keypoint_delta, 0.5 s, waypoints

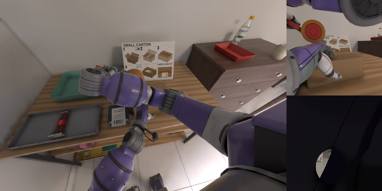R -155 273 429, 19 -12 98, -45 87 19, 0, tips 41 67 104, 19 36 83, 4 34 71, -9 30 66. L 48 466 298, 50 64 58, 23 54 -81, 72, tips 15 -3 125, 24 -91 125, 6 -91 125, -10 -40 66. Base. Head -22 50. Camera 566, 0 77 64, 100 0 0

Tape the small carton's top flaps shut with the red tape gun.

R411540482488483499495485500t500504498i500498498m500500498r500501498 L500510499502502497500497504t500500500i500500500m500502501r500500500 B500500500
